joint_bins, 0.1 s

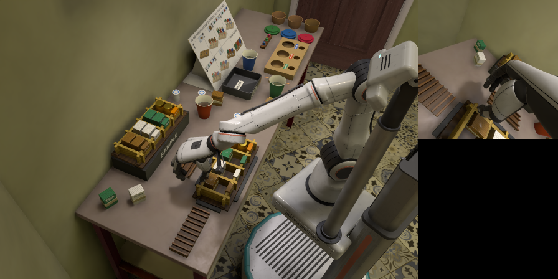R joints -54 -2 124 -36 31 32, 395 406 108, 1 -4 -100, 82 58 -1, 51, tips 21 30 177, 34 103 178, 9 103 178, -14 57 94, -30 55 85. Torso joints 461. Base. Camera -223 886 1188, 49 -45 -75, -66 -75 1

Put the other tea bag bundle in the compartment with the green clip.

130 141 114 146 126 97 111 128 128 128 128 128 128 128 128 128 128 128 128 128 128 128 128 128 128 128
